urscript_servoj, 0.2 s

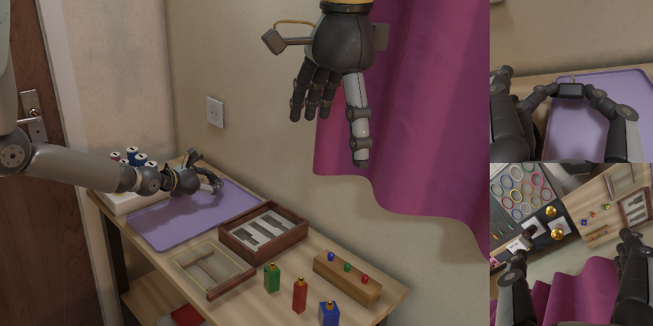R joints 120 22 -118 101 -69 25 76, 530 -110 452, 0 0 -100, 0 100 0, 126, tips 0 -75 145, 23 74 147, 0 74 147, -23 74 147. L joints -9 -7 35 73 -6 8 72, 482 483 52, 82 45 -35, 39 -89 -23, 33, tips 0 26 144, 23 -85 142, 0 -25 146, -23 -87 140. Torso joints 925. Base. Camera 283 -573 673, 24 85 -47, 96 -27 0
servoj([2.1017, 0.3838, -2.0640, 1.7583, -1.2069, 0.4284, 1.3313]) # right
rq_move(0) # right
set_thumb([0.000, -0.075, 0.145]) # right
set_index([0.023, 0.074, 0.147]) # right
set_middle([0.000, 0.074, 0.147]) # right
set_ring([-0.023, 0.074, 0.147]) # right
servoj([-0.1615, -0.1283, 0.6169, 1.2780, -0.1125, 0.1387, 1.2546]) # left
rq_move(187) # left
set_thumb([0.000, 0.026, 0.144]) # left
set_index([0.023, -0.085, 0.142]) # left
set_middle([0.000, -0.025, 0.146]) # left
set_ring([-0.023, -0.087, 0.140]) # left
set_torso([0.925])
set_base([0.000, 0.000, 0.0000])

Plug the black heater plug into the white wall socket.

servoj([2.1019, 0.3841, -2.0635, 1.7598, -1.2070, 0.4277, 1.3326]) # right
servoj([-0.2114, -0.1067, 0.5710, 1.3732, -0.0754, 0.0894, 1.1305]) # left
rq_move(218) # left
set_thumb([0.000, -0.015, 0.120]) # left
set_index([0.023, -0.080, 0.145]) # left
set_middle([0.000, 0.032, 0.104]) # left
set_ring([-0.023, -0.081, 0.143]) # left
set_base([0.000, 0.000, 0.0004])
